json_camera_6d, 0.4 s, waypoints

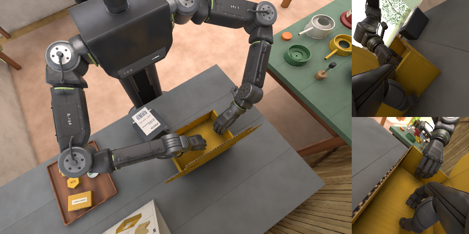R 82 119 797, 6 38 92, 94 -34 7, 28, tips 13 19 104, 18 58 105, 3 60 105, -11 60 102, -23 62 92. L 204 44 808, 8 58 81, 88 -43 22, 15, tips 12 -32 103, 18 -60 104, 3 -61 104, -11 -60 102, -23 -62 92. Base. Camera 800, -6 -38 -92
{"right": {"position": [0.082, 0.119, 0.797], "rotation": [-0.340, -0.863, 0.375, 0.938, -0.337, 0.074], "gripper": 0.028, "thumb": [0.013, 0.019, 0.104], "index": [0.018, 0.058, 0.105], "middle": [0.003, 0.060, 0.105], "ring": [-0.011, 0.060, 0.102], "little": [-0.023, 0.062, 0.092]}, "left": {"position": [0.204, 0.044, 0.808], "rotation": [-0.474, -0.696, 0.540, 0.877, -0.429, 0.216], "gripper": 0.015, "thumb": [0.012, -0.032, 0.103], "index": [0.018, -0.060, 0.104], "middle": [0.003, -0.061, 0.104], "ring": [-0.011, -0.060, 0.102], "little": [-0.023, -0.062, 0.092]}, "base": [0.000, 0.000, 0.000]}

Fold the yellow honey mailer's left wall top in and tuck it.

{"right": {"position": [0.080, 0.116, 0.785], "rotation": [-0.340, -0.862, 0.376, 0.939, -0.335, 0.081], "gripper": 0.037, "thumb": [0.012, 0.012, 0.105], "index": [0.018, 0.064, 0.105], "middle": [0.003, 0.060, 0.106], "ring": [-0.011, 0.060, 0.102], "little": [-0.023, 0.061, 0.092]}, "left": {"position": [0.202, 0.045, 0.805], "rotation": [-0.474, -0.696, 0.540, 0.877, -0.430, 0.215], "gripper": 0.026, "thumb": [0.012, -0.021, 0.105], "index": [0.018, -0.059, 0.105], "middle": [0.003, -0.060, 0.105], "ring": [-0.011, -0.060, 0.102], "little": [-0.023, -0.063, 0.092]}, "base": [0.000, 0.000, 0.000]}
